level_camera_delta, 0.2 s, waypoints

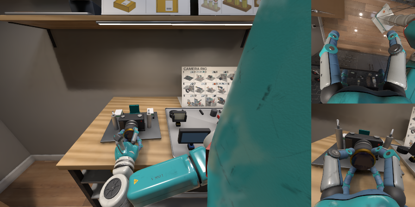R -109 332 331, -9 6 99, 80 59 4, 54, tips 0 -34 122, 33 0 123, 0 34 122, -33 0 123. L -447 -241 -297, 0 100 0, 57 0 82, 126, tips 0 73 123, 73 0 123, 0 -73 123, -73 0 123. Base. Head -55 28. Camera 386, 0 47 88, 100 0 0

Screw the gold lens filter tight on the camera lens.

R500500499499501507485t500511497i476500491m500495499r524500491 L500500500 B500500500
